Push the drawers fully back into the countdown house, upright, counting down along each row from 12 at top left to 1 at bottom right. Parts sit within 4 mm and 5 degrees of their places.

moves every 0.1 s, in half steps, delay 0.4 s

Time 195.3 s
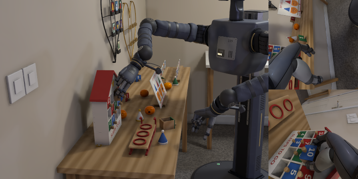C517 R479618630440580511483500402045t515516624i524576625m506576625r490542556l478542551e517555725 L566659598461591485534500406072t515497624i524410626m506410626r490460566l479461559e662581577

R502500501t500497500i500504500m500503500
R504500501t500496500i499504500m500504500
R510498499t500489500i500512500m500512500r500498503l500499503e503492495
R526500495502500506500t500491500r500499506e506488492
R543502496503500512500r500499505l501498506
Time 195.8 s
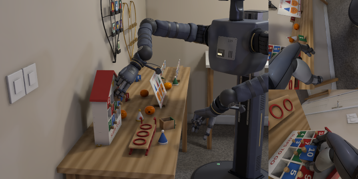C517 R479618630440580511483500402049t515513625i524577626m507577626r490542556l478542551e517556725 L566659598461591485534500406072t515497624i524410626m506410626r490460566l479461559e662581577

R545504506504500515500l501499503
R540504516502500516500r500500502l500500502
R523508529502500516500r500500502l500500502
R505508540502500516500
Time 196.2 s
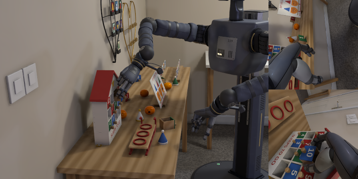C517 R482618629439579511483500402068t515505625i524588626m507587626r490540559l478541553e517554724 L566659599461591485534499406072t515497624i524410626m506410626r490460566l479461559e662581577

R483506536503500512500r500500502
R467500524502500508500r500500502l500500502e496496516
R459498516r500500502e497496513
R457498510r500500502
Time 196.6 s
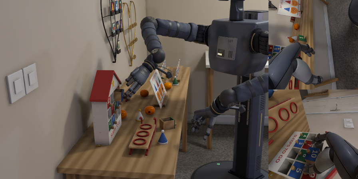C517 R490619633430570512483500402072t515503625i524590625m507590626r490540562l478540556e518553724 L567659598460591485534500406072t515497624i524410626m506410626r490460566l479461559e662581577

R467500507
R479500506i499499500
hold
Rm499500500l501499500
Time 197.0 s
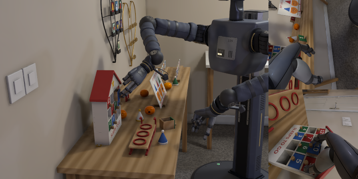C517 R483619638426566513483500402073t515503625i524591625m507590626r490540565l478540559e516553729 L566659598460591485534500406072t515497624i524410626m506410626r490460566l479461559e662581577

hold
hold
R520500499i500498500m498500500
R545500492
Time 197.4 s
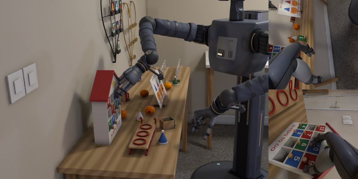C517 R479619639426566513483500401073t515503625i524591625m507590625r490540566l478540559e516554730 L567659598460591485534500406072t515497624i524410626m506410626r490460566l479461559e662581577

R564504484499494490500
R569512481499490480500i500501500m501500500e502496493
R565520480499486473500i500501500e501498496
R559526480500484469500e499502498
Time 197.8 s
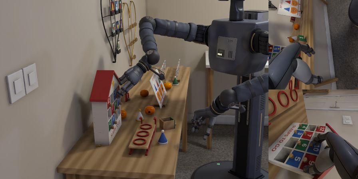C517 R480619639426566513483500401073t515503625i523591625m506590625r490540566l479539559e516553730 L566659598461591485534500406072t515497624i524410626m506410626r490460566l479461559e662581577

R555530483504484468500
R558530484504482468500
R567532488504482468500
R573534494504482468500
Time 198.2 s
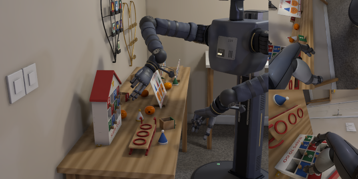C517 R497623634436577507491501400073t515503625i523590625m506590625r490540566l479539559e516553728 L566659598460591485534500406072t515497624i524410626m506410626r490460566l479461559e662581577

R575536500502482468500
R572536507502482468500
R566538515500482469500e494520510
R557538519500482469500
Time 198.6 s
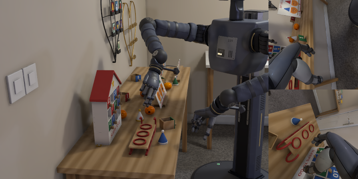C517 R509629631453588503503505400073t515503625i523590625m507590625r490540566l479539559e516555727 L566659598461591485534500406072t515497624i524410626m506410626r490460566l479461559e662581577

R546540523502480468500
R531540522504482470500
R517536518503486474500
R507530510503490482500
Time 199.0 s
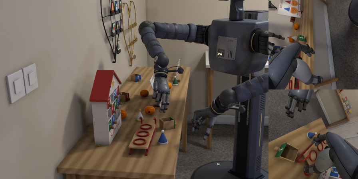C517 R527639633477597498520503402073t515503625i523590625m507590625r490540566l479539559e515559728 L566659598461591485534500406072t515497624i524410626m506410626r490460566l479461559e662581577

R504516505502494491500
hold
R501500502
hold
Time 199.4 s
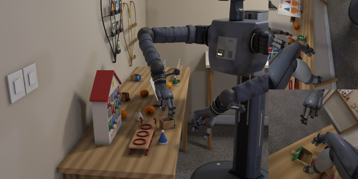C517 R534647637498600499532500405073t515503625i523590625m507590625r490540566l479539559e513568732 L566659598461591485534500406072t515497624i524410626m506410626r490460566l479461559e662581577

hold
R500500500
R499510498t500504500i500495500m500495500
R499526496500502500500
R498538499t500504500i500495500m500495500
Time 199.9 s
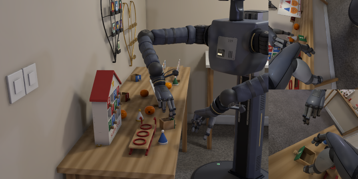C517 R534649638500600499534499406073t515503625i523590625m507590625r490540566l479539559e513572733 L567659598460591485534500406072t515497624i524410626m506410626r490460566l479461559e662581577

R498540499t500504500i500495500m500495500
R500534500t500504500i500495500m500495500
R500524500t500504500i500495500m500495500e502508493
R502512499t500504500i500495500m500495500
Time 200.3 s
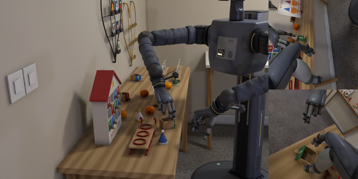C517 R534651637500600500533500406067t515505625i523587625m506587625r490540566l479539559e513574732 L567659599461591485534500406072t515497624i524410626m506410626r490460566l479461559e662581577

R502504499t500504500i500495500m500495500
Rt500504500i500495500m500495500
Rt500504500i500495500m500495500
Rt499500500i500495500m500495500
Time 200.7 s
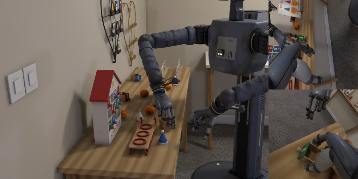C517 R534659637500600499533499406056t515510625i523580625m506581625r490540566l479539559e514578731 L566659598461591485534500406072t515497624i524410626m506410626r490460566l479461559e662581577

Rt500504500i500499500m500498500
Rt500512499i500497500m500496499r500500498l500501498
Rt501519497i499495499m500494498r500500497l500500497
Rt501519497i499493498m500493497l501500497
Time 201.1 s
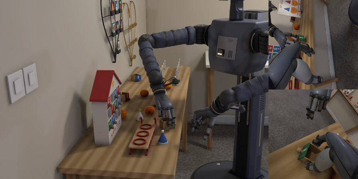C517 R534659637500600499533499406048t515513625i523576625m506576626r490540566l479539559e514578731 L566659598461591485534500406072t515497624i524410626m506410626r490460566l479461559e662581577

R500490500t501519497i499490498m499489497r500500497l501500497
R499476498i499489498r500500497
R500472494l500500498
R504480491495500497500r500500497l500500498
